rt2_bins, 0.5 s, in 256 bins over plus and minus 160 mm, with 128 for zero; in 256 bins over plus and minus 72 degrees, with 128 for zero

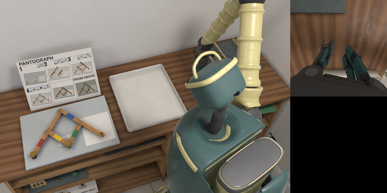R 563 -461 101, 1 1 -100, -84 54 0, 37. Base. Camera -315 590 1497, 51 -37 -78, -58 -81 1

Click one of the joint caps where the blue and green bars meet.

0 106 40 117 128 129 134 170 128 128 128
